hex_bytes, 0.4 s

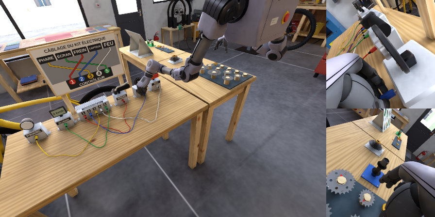R 454 458 1296, -2 100 -2, -57 0 82, 96, tips 15 -12 123, 26 106 124, 5 106 125, -16 106 122, -40 102 103. L -196 624 962, 0 100 0, 81 0 59, 7, tips 15 -36 124, 21 -58 125, 5 -56 124, -12 -43 56, -28 -40 51. Base. Camera 672, -5 63 77, 100 7 0

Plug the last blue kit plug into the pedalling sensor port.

8008008008008008000008008008008008008008008008008008008008008008008338067FD800800800FFF800800800800800800800800800800800800800800800800800800
